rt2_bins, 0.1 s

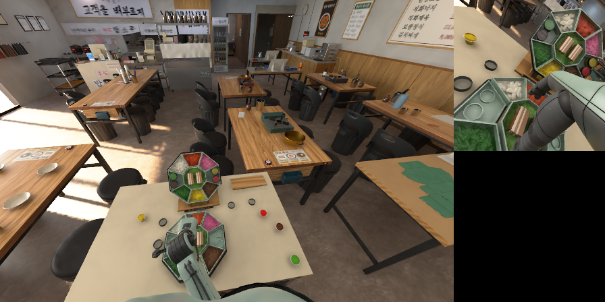R 215 380 895, 0 0 -100, 70 71 0, 115, tips 19 -13 147, 30 122 150, 8 123 150, -14 49 79. Base. Head 38 40. Camera 97 52 1684, 60 47 -64, 61 -79 0

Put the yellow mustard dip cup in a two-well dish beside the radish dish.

0 128 128 128 128 128 128 0 128 128 128 128 128 128 128 128 128 128 128 128 128 128 128 128 128
